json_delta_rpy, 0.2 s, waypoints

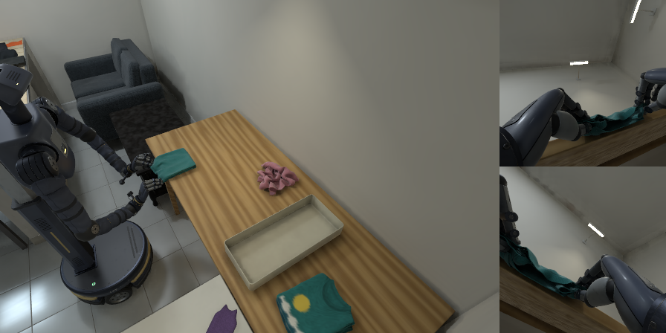R 467 -94 803, 100 8 2, -2 0 100, 1, tips 15 34 126, 21 50 126, 3 50 127, -12 48 122, -27 49 110. L 452 66 802, 82 -58 2, 2 0 -100, 0, tips 15 -34 126, 21 -49 125, 4 -49 126, -12 -49 122, -28 -90 109. Base. Camera 440 -1228 1896, 33 64 -69, 89 -46 0

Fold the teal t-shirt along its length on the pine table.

{"right": {"position": {"x": 0.6, "y": 0.1, "z": 8.7}, "rotation": {"roll": -0.1, "pitch": 2.4, "yaw": 0.0}, "grip": 0.00, "thumb": {"thumb_x": 4.5, "thumb_y": 38.2, "thumb_z": -18.1}, "index": {"index_x": -2.5, "index_y": -19.4, "index_z": -9.5}, "middle": {"middle_x": 1.6, "middle_y": -11.9, "middle_z": -6.5}, "ring": {"ring_x": 0.1, "ring_y": -0.6, "ring_z": -0.1}, "little": {"little_x": 0.2, "little_y": -0.4, "little_z": -0.1}}, "left": {"position": {"x": 1.1, "y": 1.0, "z": 9.7}, "rotation": {"roll": -0.2, "pitch": 2.3, "yaw": 0.0}, "thumb": {"thumb_x": 1.0, "thumb_y": -16.5, "thumb_z": -5.5}, "index": {"index_x": -0.5, "index_y": 8.0, "index_z": -3.0}, "middle": {"middle_x": 0.6, "middle_y": 4.1, "middle_z": -2.0}, "ring": {"ring_x": 0.0, "ring_y": 1.4, "ring_z": -0.1}, "little": {"little_x": 0.4, "little_y": 0.0, "little_z": 0.1}}}
